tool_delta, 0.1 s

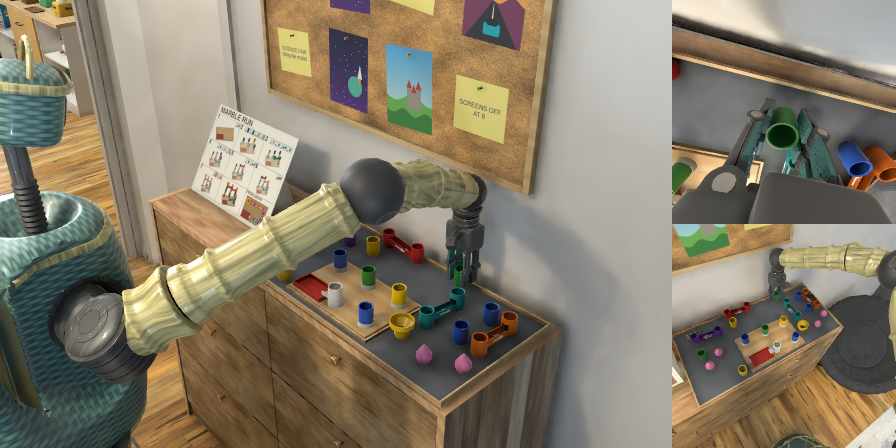R 290 964 1432, 0 100 0, 61 0 -79, 33. Base. Camera 1026, -1 49 87, 100 3 0

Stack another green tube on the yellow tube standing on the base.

R474493462500500500467 B500500500
